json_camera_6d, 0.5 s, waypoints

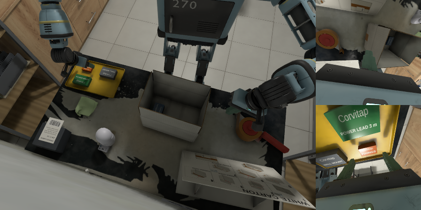R -401 -224 1106, 14 0 99, -96 -26 13, 81. L 264 22 736, -28 28 92, -90 -40 -15, 0. Base. Camera 1727, -2 -40 -92
{"right": {"position": [-0.401, -0.224, 1.106], "rotation": [-0.258, 0.966, 0.032, -0.956, -0.260, 0.133], "gripper": 0.081}, "left": {"position": [0.264, 0.022, 0.736], "rotation": [-0.324, 0.872, -0.366, -0.904, -0.400, -0.152], "gripper": 0.000}, "base": [0.000, 0.000, 0.000]}

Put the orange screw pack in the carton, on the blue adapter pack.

{"right": {"position": [-0.402, -0.211, 1.139], "rotation": [-0.258, 0.966, 0.028, -0.957, -0.259, 0.132], "gripper": 0.081}, "left": {"position": [0.264, 0.022, 0.735], "rotation": [-0.324, 0.872, -0.366, -0.904, -0.400, -0.152], "gripper": 0.000}, "base": [0.000, 0.000, 0.000]}
